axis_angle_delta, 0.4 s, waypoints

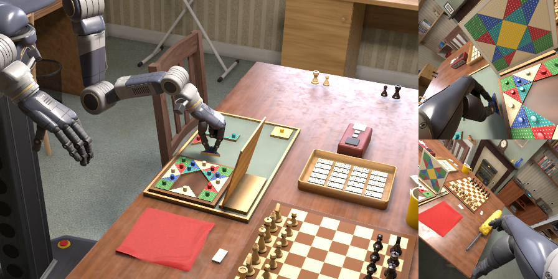R 324 -449 362, 0 0 -100, 100 0 0, 96, tips 15 -12 123, 21 106 124, 4 106 125, -13 107 122, -28 104 102. L 509 121 72, 0 1 -100, -99 -15 0, 1, tips 15 -35 125, 16 -57 126, 6 -45 66, -10 -41 58, -22 -41 53. Base. Camera 873 -1413 1024, -20 84 -51, 97 25 2

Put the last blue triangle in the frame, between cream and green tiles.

right position: 0.0 0.0 0.0
left position: 0.0 -8.5 0.0; rotation: 0.00 0.01 -1.00 24.8; gripper: 0.0; thumb: 0.1 -0.9 -0.3; index: 0.1 0.9 -0.3; middle: 0.0 0.0 0.0; ring: 0.0 0.1 0.0; little: 0.0 0.0 0.0
base: 0.0 0.0 0.0
